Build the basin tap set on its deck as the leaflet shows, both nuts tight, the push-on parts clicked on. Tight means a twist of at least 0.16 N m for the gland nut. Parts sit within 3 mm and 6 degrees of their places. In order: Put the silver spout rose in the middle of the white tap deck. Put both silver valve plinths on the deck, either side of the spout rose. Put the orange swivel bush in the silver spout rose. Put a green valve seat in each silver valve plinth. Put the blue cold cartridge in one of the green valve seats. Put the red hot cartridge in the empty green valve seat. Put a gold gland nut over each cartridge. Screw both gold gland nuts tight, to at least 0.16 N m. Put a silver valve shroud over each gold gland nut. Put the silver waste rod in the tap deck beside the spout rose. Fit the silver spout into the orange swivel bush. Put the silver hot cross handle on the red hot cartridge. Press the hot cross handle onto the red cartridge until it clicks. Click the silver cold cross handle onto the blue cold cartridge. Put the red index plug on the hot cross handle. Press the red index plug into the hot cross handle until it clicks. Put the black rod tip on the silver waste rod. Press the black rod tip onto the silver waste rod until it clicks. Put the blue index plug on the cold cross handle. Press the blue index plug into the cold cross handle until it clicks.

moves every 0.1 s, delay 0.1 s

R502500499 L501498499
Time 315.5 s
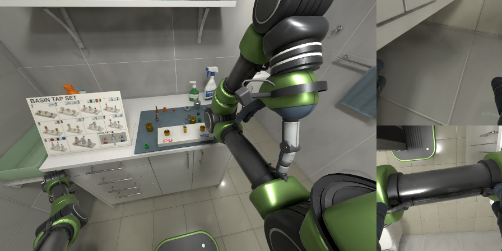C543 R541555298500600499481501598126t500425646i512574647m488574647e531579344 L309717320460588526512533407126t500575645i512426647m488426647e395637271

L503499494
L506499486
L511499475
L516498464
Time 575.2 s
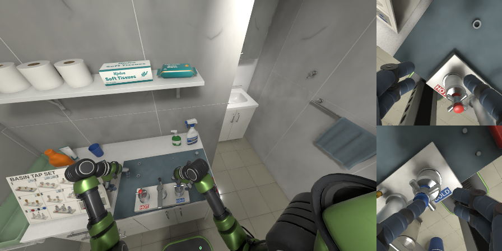C543 R493679321499600500593501464032t500476644i512525646m488525646e554661251 L410670322499600499569501572060t500539646i512462647m488463647e435660247

R501515499
Rt500496503
Rt500495504
Rt500494504
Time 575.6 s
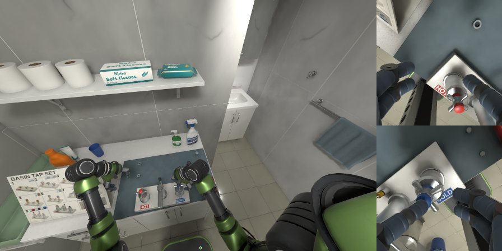C543 R493680322497600501593503464030t500478643i512525646m488525646e555661251 L410670322499600500569501572060t500539646i512462647m488463647e436660248

Rt500493504
R502508498499500497500t500491504i500501500m500501500
R501498499500500499500t500490505
R506489503t500489505
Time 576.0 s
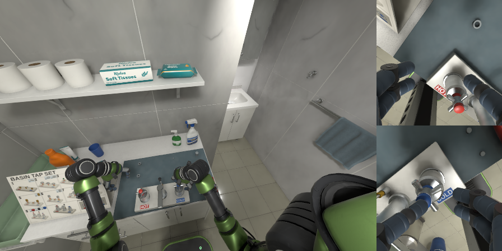C543 R493679321497600501593504464031t500477644i512525646m488526646e555661251 L410670322499600500569501572060t500539646i512462647m488463647e436660247

R514482511t500490504
R526478521500501499500
R539479530t500503498
R549483535499502499500t500506497
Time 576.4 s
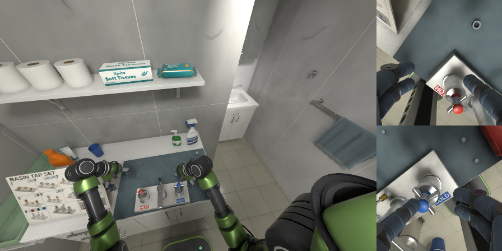C543 R499674326497600501593503463041t500467648i512525646m488526646e553661253 L410670322500600499569501572060t500539646i512462647m488463647e436660246

R554488539499502498500
R556491540
R556494541500502498500
R555496541
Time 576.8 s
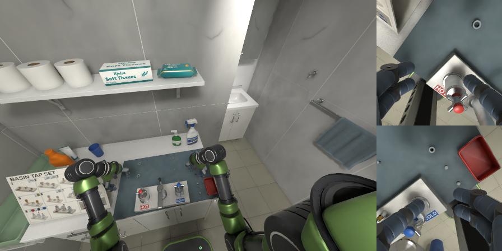C543 R516670339498600500592502462036t500473646i512525646m488526646e551661261 L410670322499600499569501572060t500539646i512462647m488463647e436660247

R555498541500502498500
R550501537
R542504530
R529506521500501499500
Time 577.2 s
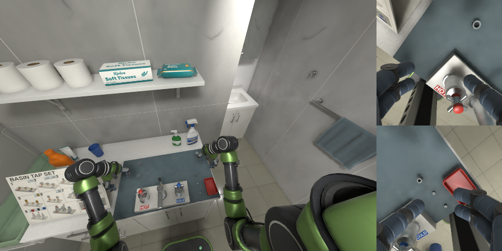C543 R532671351499600500592501460036t500473646i512525646m488526646e552660271 L410670322499600499569501572060t500539646i512462647m488463647e436660246

R517504511
hold
hold
hold
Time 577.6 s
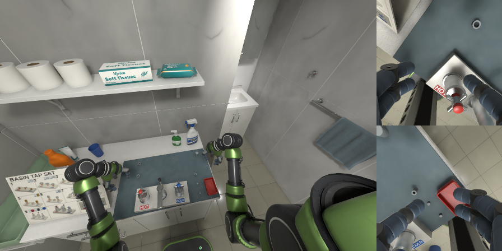C543 R536672354500600500591500460036t500473646i512525646m488526646e553659272 L410670322499600499569501572060t500539646i512462647m488463647e435660246

hold
hold
hold
hold
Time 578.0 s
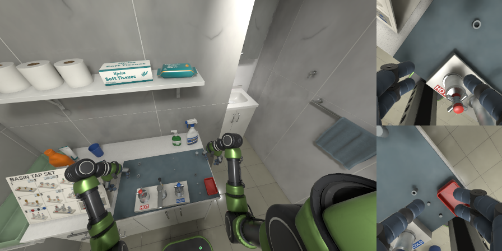C543 R536672354500600500591500459036t500473646i512525646m488526646e553659273 L410670322499600499569501572060t500539646i512462647m488463647e436660246

hold
hold
hold
hold
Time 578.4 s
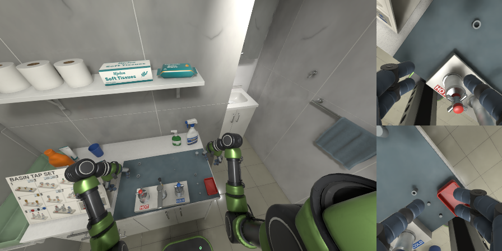C543 R536672354500600500591500459036t500473646i512525646m488526646e553659273 L410670322499600499569501572060t500539646i512462647m488463647e436660246

done
